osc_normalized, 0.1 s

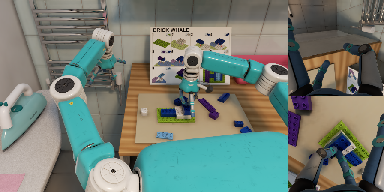R 494 -48 74, -1 0 -100, 9 100 0, 0, tips 0 -5 124, 96 0 109, 0 5 124, -96 0 108. L 682 281 139, 36 0 -93, 77 56 30, 46, tips 0 30 123, 96 0 108, 0 -30 123, -96 0 109. Base. Camera -261 229 667, 81 -10 -58, -13 -99 -1

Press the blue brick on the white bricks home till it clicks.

[-0.003, 0.002, -0.036, 0.000, 0.000, 0.000, 1.00, 0.000, -0.009, 0.007, -0.006, 0.000, 0.006, 0.000, 0.023, 0.013, 0.006, 0.000, 0.006, 0.000, 0.000, 0.000, 0.000, 0.000, 0.000, 0.27, 0.000, 0.000, 0.000, 0.000, 0.000, 0.000, 0.000, 0.000, 0.000, 0.000, 0.000, 0.000, 0.000, 0.000, 0.000]
